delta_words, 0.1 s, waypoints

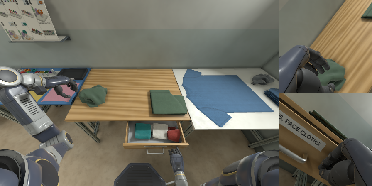R 225 828 153, 1 76 65, 1 -65 76, 0, tips 14 43 124, 21 51 126, 4 49 125, -12 51 122, -27 89 109. L -364 403 351, 4 100 8, -42 9 -90, 30, tips 14 -25 124, 21 -69 125, 4 -69 125, -13 -70 122, -28 -72 109. Base. Head 0 49. Camera 866, 0 75 66, 100 0 0

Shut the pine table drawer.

R left 1 down 3 away 21 tipnear 3 ccw 1t501501500i500498499m501500501r500501500l499501500 L away 1 tipaway 0 close 1t500500500m500500500l500500500 B500500500 E496500
